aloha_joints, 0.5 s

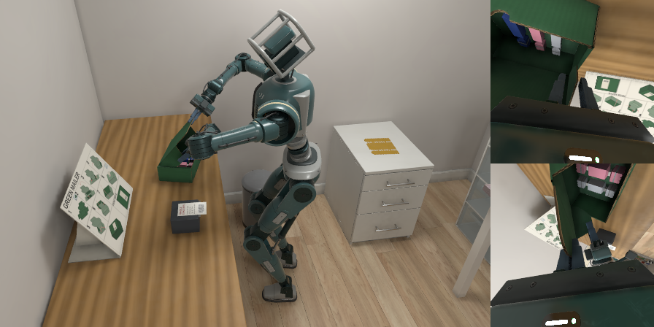R joints 90 52 -96 125 59 -31 -18, 458 -31 243, 46 71 -53, -76 0 -65, 2. L joints 91 37 -113 125 29 -77 107, 477 116 132, 72 0 -69, -3 100 -3, 26. Torso joints 388. Base. Camera 14 1567 1119, 10 -82 -56, -99 -11 -1
[1.582, 0.638, -1.977, 2.180, 0.507, -1.346, 1.859, 0.24, 1.570, 0.901, -1.675, 2.180, 1.034, -0.546, -0.308, 0.02, 0.388, 0.000, 0.000, 0.000]

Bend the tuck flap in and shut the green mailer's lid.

[1.761, 1.026, -2.053, 2.376, 0.625, -0.994, 1.357, 0.50, 1.567, 0.903, -1.677, 2.180, 1.032, -0.543, -0.309, 0.03, 0.388, 0.000, 0.000, 0.000]
